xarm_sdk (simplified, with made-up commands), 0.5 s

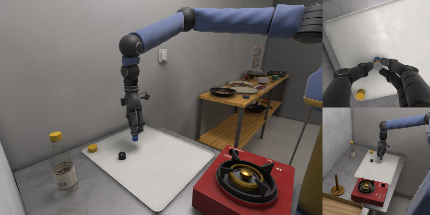R 753 -593 94, 0 -1 -100, 3 100 -1, 15, tips 0 -18 176, 15 19 178, -15 18 178. Base. Camera 1019 71 446, -50 -80 -33, -85 53 -1
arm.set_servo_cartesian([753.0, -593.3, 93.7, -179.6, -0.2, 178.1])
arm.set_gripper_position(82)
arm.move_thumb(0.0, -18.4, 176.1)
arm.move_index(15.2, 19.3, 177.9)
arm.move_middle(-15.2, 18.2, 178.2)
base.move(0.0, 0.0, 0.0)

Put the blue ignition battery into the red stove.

arm.set_servo_cartesian([685.3, -490.7, 117.5, -180.0, -0.6, 178.1])
arm.set_gripper_position(1)
arm.move_thumb(0.0, -7.4, 172.1)
arm.move_index(15.2, 10.5, 175.0)
arm.move_middle(-15.2, 9.4, 174.3)
base.move(0.0, 0.1, 0.0)
